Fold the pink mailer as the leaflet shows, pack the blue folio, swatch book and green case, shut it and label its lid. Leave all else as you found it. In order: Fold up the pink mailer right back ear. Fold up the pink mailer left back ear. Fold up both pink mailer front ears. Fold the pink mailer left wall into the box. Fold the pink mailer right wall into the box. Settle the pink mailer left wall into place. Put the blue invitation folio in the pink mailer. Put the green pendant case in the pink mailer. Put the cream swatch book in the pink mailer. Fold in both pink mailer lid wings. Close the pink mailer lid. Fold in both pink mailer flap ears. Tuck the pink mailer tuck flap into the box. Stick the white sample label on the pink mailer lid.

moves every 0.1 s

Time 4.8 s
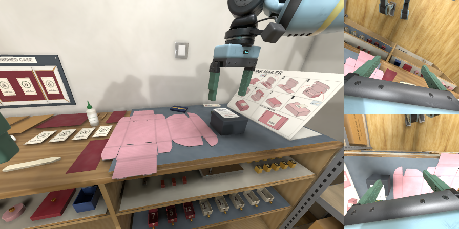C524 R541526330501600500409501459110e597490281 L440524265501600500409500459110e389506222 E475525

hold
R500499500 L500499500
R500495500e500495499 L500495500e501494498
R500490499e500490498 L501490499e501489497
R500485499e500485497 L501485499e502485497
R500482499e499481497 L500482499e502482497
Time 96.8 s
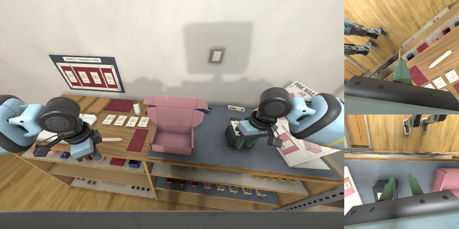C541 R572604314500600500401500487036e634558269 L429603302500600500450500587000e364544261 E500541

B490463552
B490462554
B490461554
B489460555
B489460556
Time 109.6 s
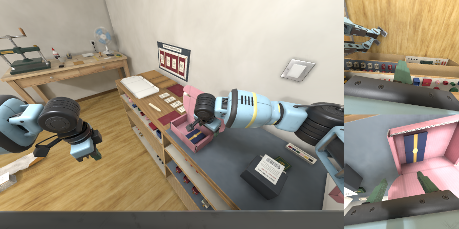C541 R548612343531591530432499573077e599554298 L429603302500600500450500587000e363544264 E500541

R542496469500471499500
R543498473499463499500
R545499477499460500500
R545500480500460500500e556491434
R543501484500462499500e544490435
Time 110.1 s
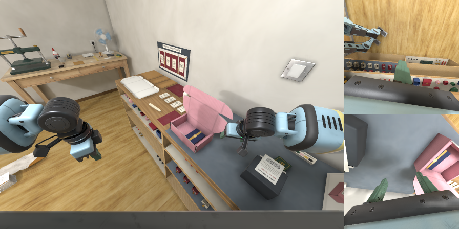C541 R571611329505591542401500513077e631550270 L429603302500600500450500587000e363544264 E500541

R541501487500465499500e533494438
R538501490500468500500
R535504493500471500500
R534503495500472500500
R534503495500472499500
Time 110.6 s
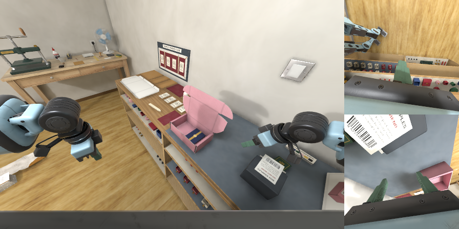C541 R590613325482591538409499458077e643549243 L429603303500600500450500587000e363544264 E500541

R534503496500472499500
R534504497500472499500
R534504498500472500500
R535504497500471500500
R535504497501470500500
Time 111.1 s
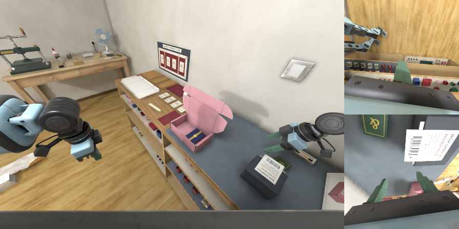C541 R608615323466591526438499422077e645549236 L429603303500600500450500587000e363544264 E500541

R537505497501469499500
R541506496500467499500
R544506496500465499500
R547506496501463500500e493501530
R548509495501461500500e489502537
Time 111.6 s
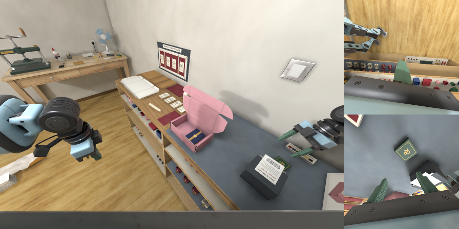C541 R633618320457590499502500400077e642550245 L429603302500600500450500587000e363544264 E500541

R544516496501459499500e484507543
R533521496501464499500e483510540
R518516497500479499500
hold
hold
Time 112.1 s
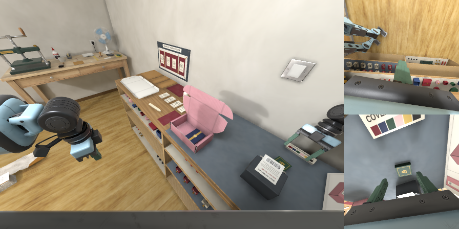C541 R645624319461590482542501409077e637553260 L429603302500600500450500587000e363544264 E500541

R500500500500500499500
hold
hold
hold
hold
R495509495
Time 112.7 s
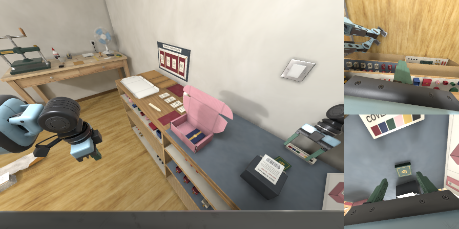C541 R645624319461591482542500409077e637553261 L429603302500600500450500587000e363544264 E500541

R489519492
R486523490
R487522491500501500500
R488523492
R489524494
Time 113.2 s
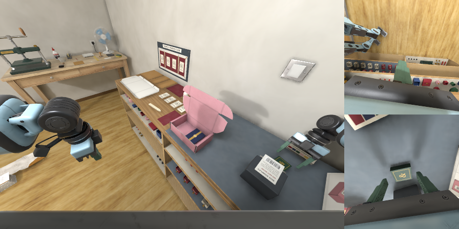C541 R638635315461591482542500409077e638556256 L429603302500600500450500587000e363544264 E500541

R491520496
R494514498
R497507499
hold
hold
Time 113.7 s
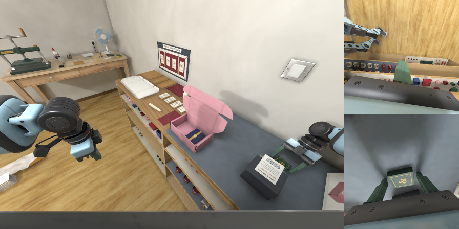C541 R635642313461591483542500409077e638558256 L429603302500600500450500587000e363544264 E500541

R500500500500500500497
hold
R500500500500500500497
hold
R500500499500500500497
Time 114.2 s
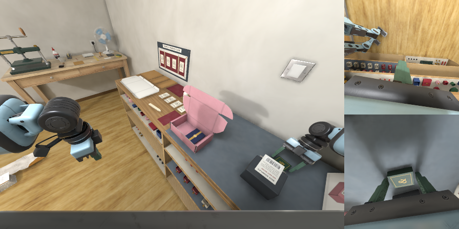C541 R635642313461591483542500409072e638558256 L429603302500600500450500587000e363544264 E500541

hold
R500500500500500500497
hold
R500500500500500500497
hold
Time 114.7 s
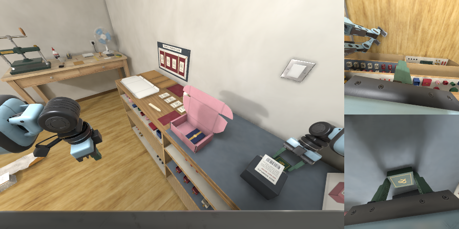C541 R635642313461591483542500409063e638558256 L429603302500600500450500587000e363544264 E500541

R500500500500500500497
hold
R500500500500500500497
hold
R500499500
R500494500
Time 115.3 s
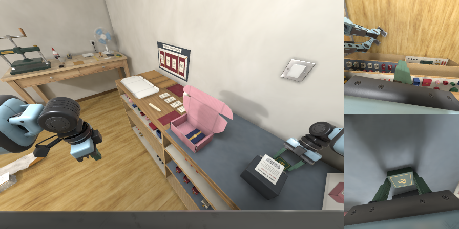C541 R635641313461591483542500409059e638558256 L429603302500600500450500587000e363544264 E500541

R500487500
R500475500
R500468500
R500477500
R500492500
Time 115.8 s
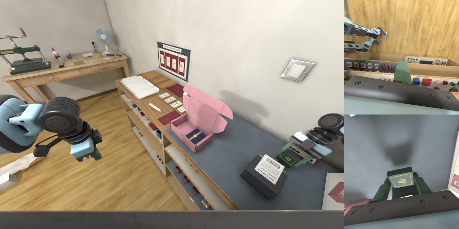C541 R635630313461591483542500409059e640554252 L429603303500600500450500587000e363544265 E500541

hold
hold
R499477500
R495457499e505485489
R479459499500502500500
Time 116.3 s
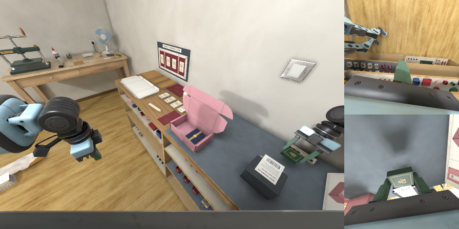C541 R633619313461591483541501409059e641551249 L429603302500600500450500587000e363544264 E500541

R462475498499506500500
R451487500499516500500
R447496501500526500500
R445500501500531501500
R446500501500532501500
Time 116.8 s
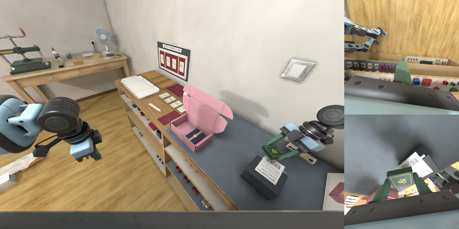C541 R606614313458591499502500400059e644549240 L429603302500600500450500587000e363544264 E500541

R447500503500532501500
R448499505500531501500
R451498508500530501500
R454497511500529501500e496497517
R456496513500528501500
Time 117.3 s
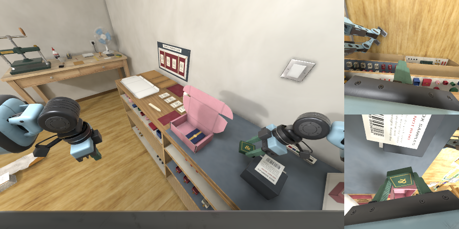C541 R582613317463591520454501411059e643549242 L429603302500600500450500587000e363544264 E500541

R457495515500528501500
R458496515499528501500
R459494515499527501500
R460494515500527500500e479507545
R457495516500529500500e471514551
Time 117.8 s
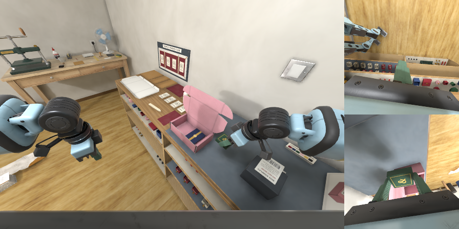C541 R557610326479591536414501449059e636550263 L429603302500600500450500587000e363544264 E500541

R454496519500531501500
R455497524500532501500
R458500529500533501500
R460502532500533500500
R463504535500533500500
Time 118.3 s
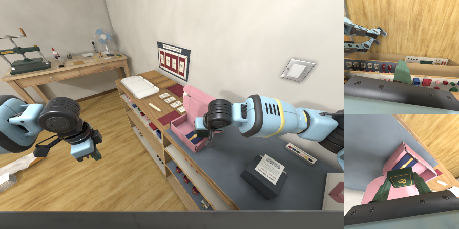C541 R535610341503591542400501506059e610555292 L429603302500600500450500587000e363544264 E500541

R472506537500532501500e444504531
R483510537500532501500
R500522529500532500500
R513537519500532500500
R517548510500532500500
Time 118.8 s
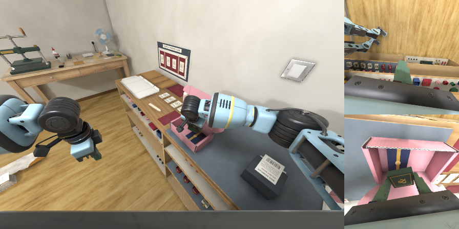C541 R531620355524591534418500557059e587561302 L429603302500600500450500587000e363544264 E500541

R511551503500531500500e479527500
R504542499500521500500e483520499
R501526499501508500509
R501511500
R501504500
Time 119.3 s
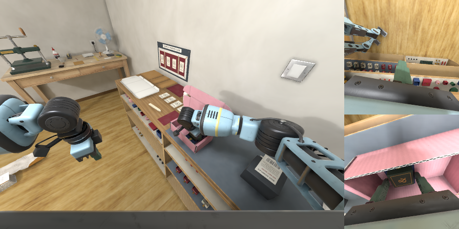C541 R534637356534591526439500579068e579571302 L429603302500600500450500587000e363544264 E500541

hold
hold
hold
hold
R500477500
R501455499
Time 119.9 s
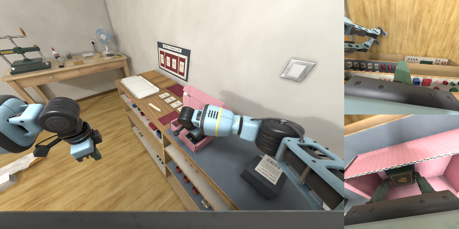C541 R534634356534591526439500579068e580570302 L429603302500600500450500587000e363544264 E500541

R507448493500499500500
R515458484499496501500e528477497
R526474475497489502500
R534490468495482503537
R538501464494479504500
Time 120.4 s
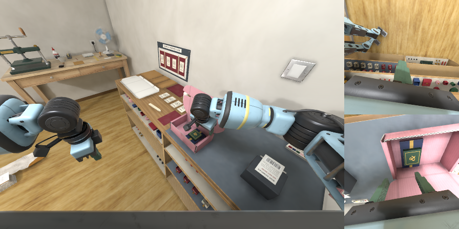C541 R542616348529592527430500572069e599560297 L429603302500600500450500587000e363544264 E500541

R538503464495478504500
R539500466495478504500
R542497469494478503500e551489456
R545494474493478502500e545486454
R547493478493478502500e539487453
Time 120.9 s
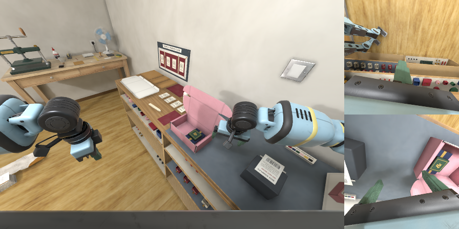C541 R566615329510596525406501534105e627557276 L429603303500600500450500587000e363544264 E500541

R549496484493478502500
R551499488493478501500
R553500493493478500500
R553502495493478500500
R553503495493478499500
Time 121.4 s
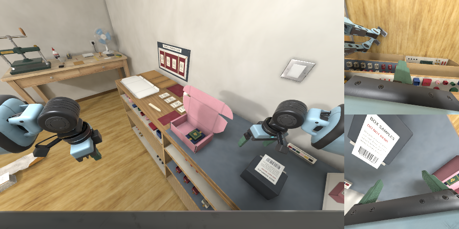C541 R593614322499599514400500494105e640553253 L429603302500600500450500587000e363544264 E500541

R553502495494478498500
R554502495494478498500
R554503495494478498500
R554503495495481498500
R554502495496486498500
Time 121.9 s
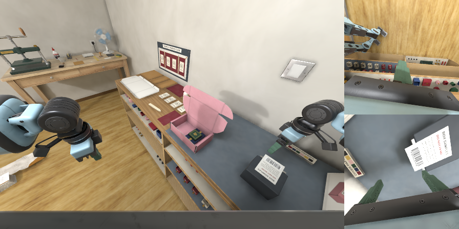C541 R622616320499600502410500456105e643551244 L429603302500600500450500587000e363544264 E500541

R554502495498492498500
R553502496
R554502497
R554503497
R553503497e499498503
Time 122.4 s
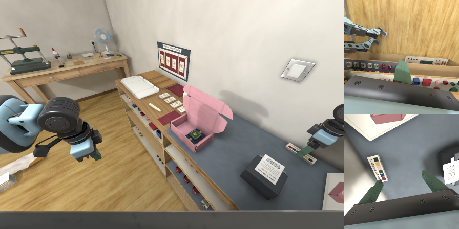C541 R651617317500600500413500450105e644551241 L429603302500600500450500587000e363544264 E500541

R552504497e498499508
R546511498e497502512
R536520498
R520514499
hold
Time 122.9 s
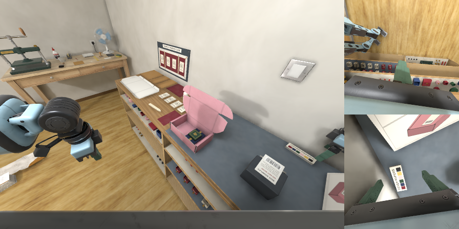C541 R673623316500600500413500450105e642553247 L429603302500600500450500587000e363544264 E500541

R500500500
hold
hold
hold
hold
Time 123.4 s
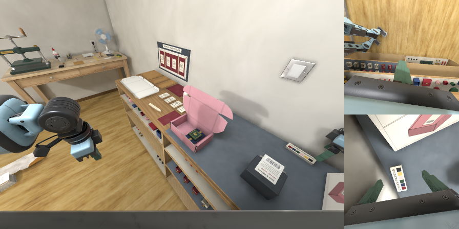C541 R673623316500600500413500450105e642553247 L429603303500600500450500587000e363544264 E500541

R495510508
R490520515
R487525519
R489524518
R492527513
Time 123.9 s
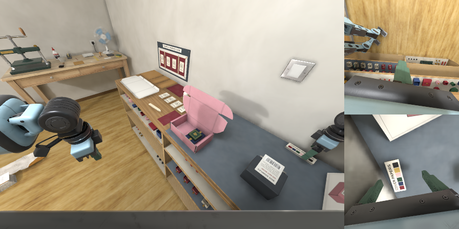C541 R668632323500600500414500450105e639557254 L429603302500600500450500587000e363544264 E500541

R496529506
R498524502
R499516501
R500508500
hold
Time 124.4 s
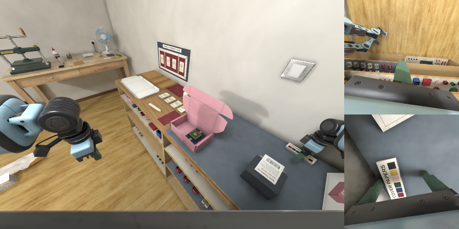C541 R667643325500600500414500450105e636562259 L429603302500600500450500587000e363544264 E500541

hold
R500500500500500500496
hold
R500500500500500500496
R500500500500500500496
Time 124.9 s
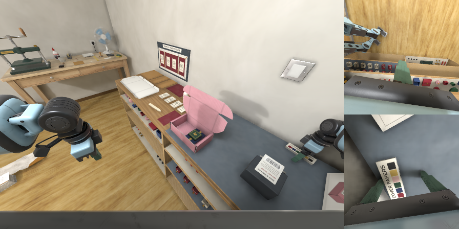C541 R667643325500600500414500450099e636562259 L429603303500600500450500587000e363544264 E500541

R500500500500500500496
R500500500500500500496
R500500500500500500496
R500500500500500500496
R500500500500500500496
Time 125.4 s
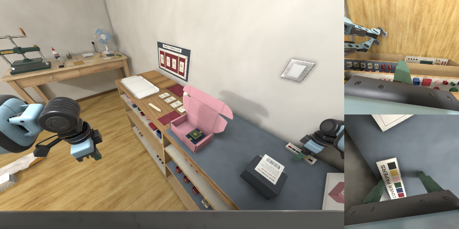C541 R667643325500600500414500450089e636562259 L429603303500600500450500587000e363544264 E500541

R500500500500500500496
R500500500500500500496
R500500500500500500496
R500500500500500500496
R500500500500500500496
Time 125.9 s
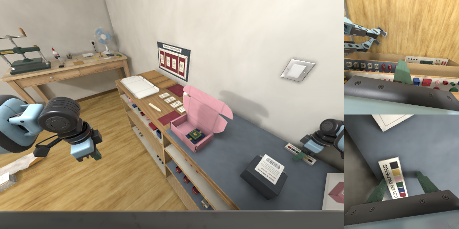C541 R667643325500600500414500450079e636562259 L429603303500600500450500587000e363544264 E500541

R500500500500500500496
R500500500500500500496
R500500500500500500496
R500500500500500500496
R500500500500500500496
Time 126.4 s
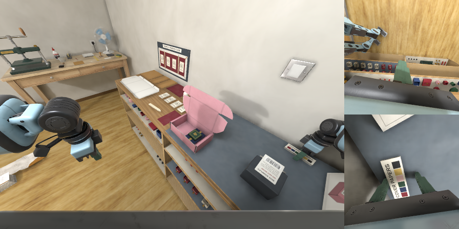C541 R667643325500600500414501450069e636562259 L429603303500600500450500587000e363544264 E500541

R500500500500500500496
R500500500500500500496
R500500500500500500496
R500500500500500500496
R500500500500500500496
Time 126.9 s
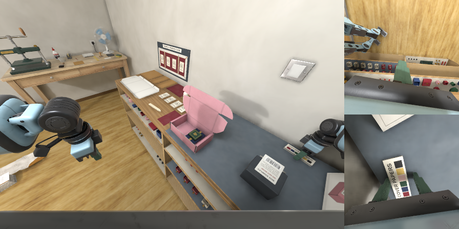C541 R667643325500600500414501450059e636562259 L429603303500600500450500587000e363544264 E500541

R500500500500500500496
R500500500500500500496
R500500500500500500496
R500500500500500501496
R500500500500500501496
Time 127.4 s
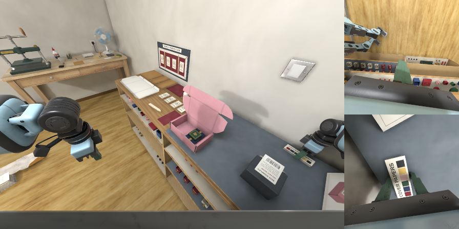C541 R667643325500600500414500450050e636562259 L429603303500600500450500587000e363544264 E500541

R500500500500500500496
R500500500500500500496
R500500499500500500496
hold
R500500500
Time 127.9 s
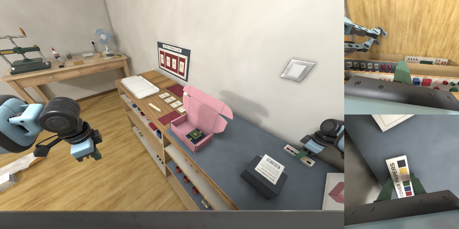C541 R667643325500600500414500450044e636562259 L429603303500600500450500587000e363544264 E500541

R500499500500500500496
R500494500
R500487500
R500475500
R500467500
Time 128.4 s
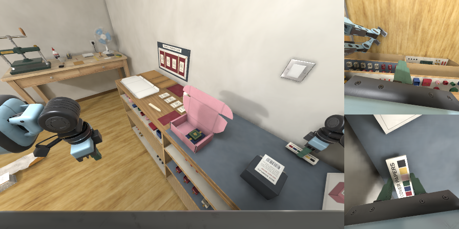C541 R667635325500600501414500450044e638559257 L429603302500600500450500587000e363544264 E500541

R500476500
hold
hold
R500500500
hold
